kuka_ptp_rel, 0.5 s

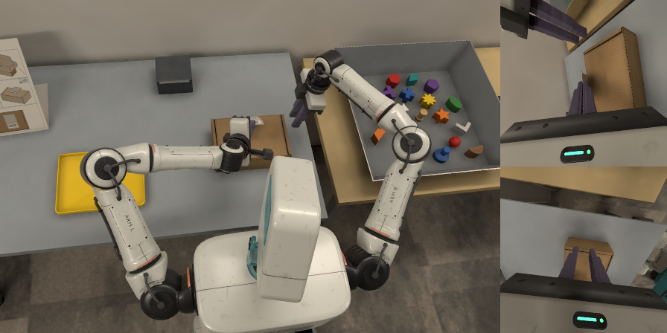R joints 124 29 -123 70 -49 82 122, 552 -186 137, 0 17 -98, -100 1 0, 27. L joints 127 21 -112 117 -120 53 14, 525 -39 166, 72 -35 -60, -64 1 -77, 0. Torso joints 199. Base. Camera -153 149 1250, 44 -14 -89, -15 -99 8

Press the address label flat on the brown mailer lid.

R: PTP_REL {A1 -1.53, A2 -6.09, A3 2.73, A4 2.05, A5 1.40, A6 -7.29, A7 8.29}
L: PTP_REL {A1 -5.46, A2 -2.51, A3 -2.13, A4 6.75, A5 -11.89, A6 5.43, A7 11.74}
L: GRIP(0.0)
SET_torso({t1 -0.9})
